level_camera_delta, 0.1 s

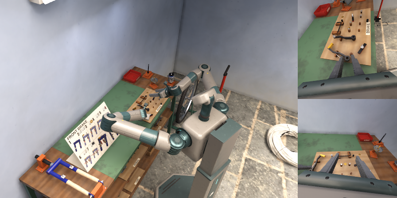R 125 1406 1686, -63 57 53, 65 0 76, 69. L 29 1533 1525, 1 75 66, 98 13 -16, 32. Base. Camera 1568, 4 66 75, 100 -6 0

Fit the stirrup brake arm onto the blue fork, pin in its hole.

R500500500500500500500 L499500501500499500495 B500500500
